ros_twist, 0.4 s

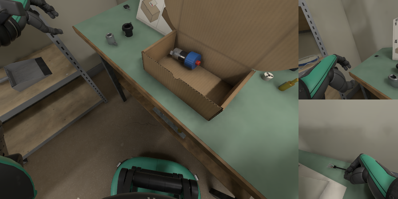R 719 -279 876, 37 56 -74, 83 -56 -1, 0, tips 14 39 125, 17 50 125, 6 44 73, -10 40 65, -21 39 59. L 573 392 914, 64 -12 -76, -74 -38 -56, 40, tips 15 -20 124, 23 -74 125, 6 -74 125, -10 -40 66, -21 -39 60. Base. Head 9 43. Camera 211 12 1118, 47 11 -88, 14 -99 -5

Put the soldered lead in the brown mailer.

right_twist: {linear: {x: 0.001, y: 0.000, z: 0.002}, angular: {x: 0.00, y: -0.02, z: 0.00}}
right_gripper: {position: 0.021}
right_thumb: {thumb_x: -0.003, thumb_y: -0.073, thumb_z: 0.008}
right_index: {index_x: -0.005, index_y: 0.074, index_z: 0.007}
right_middle: {middle_x: 0.000, middle_y: 0.000, middle_z: 0.003}
right_ring: {ring_x: 0.000, ring_y: 0.000, ring_z: 0.000}
right_little: {little_x: 0.000, little_y: 0.000, little_z: 0.000}
left_twist: {linear: {x: 0.000, y: 0.000, z: 0.000}, angular: {x: 0.00, y: 0.00, z: 0.00}}
left_gripper: {position: 0.039}
left_thumb: {thumb_x: 0.000, thumb_y: 0.000, thumb_z: 0.000}
left_index: {index_x: 0.000, index_y: 0.000, index_z: 0.000}
left_middle: {middle_x: 0.000, middle_y: 0.000, middle_z: 0.000}
left_ring: {ring_x: 0.000, ring_y: 0.000, ring_z: 0.000}
left_little: {little_x: 0.000, little_y: 0.000, little_z: 0.000}
cmd_vel: {linear: {x: 0.000, y: 0.000}, angular: {z: 0.000}}
head: {pan: 0.00, tilt: 0.00}
